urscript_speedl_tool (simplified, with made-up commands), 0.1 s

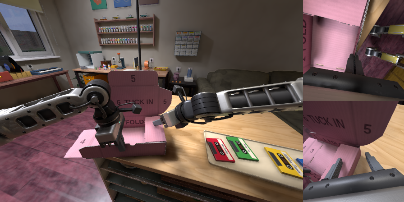R 49 282 350, -45 69 58, 80 2 60, 70. L -104 310 237, 16 99 1, 6 0 -100, 2. Base. Camera 1167, 0 47 88, 100 0 0

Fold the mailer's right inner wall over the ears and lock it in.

right: speedl(in_tool([-0.035, -0.027, 0.004, -0.59, -0.66, 0.74]), a=5)
right: rq_move(115)
left: speedl(in_tool([0.000, 0.000, 0.000, 0.00, 0.00, 0.00]), a=5)
left: rq_move(254)
set_base([0.000, 0.000, 0.00])
